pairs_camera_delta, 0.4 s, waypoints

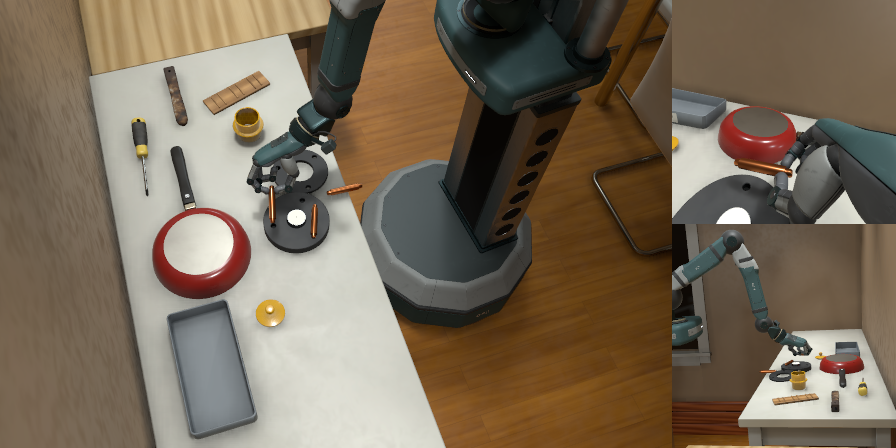R -133 -60 1443, -8 86 50, -100 -3 -9, 1, tips 17 34 106, 18 58 108, 6 44 66. Base. Camera 1293, 2 -50 -87

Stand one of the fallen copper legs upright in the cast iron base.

position x=-1 y=+2 z=-15 rotation rx=+10.7 ry=-14.4 rz=-6.3 grip=-1 thumb thumb_x=+3 thumb_y=+17 thumb_z=-9 index index_x=+4 index_y=-16 index_z=-10 middle middle_x=+0 middle_y=+1 middle_z=-3 | base forward=+0 left=+0 turn_left=+0.0
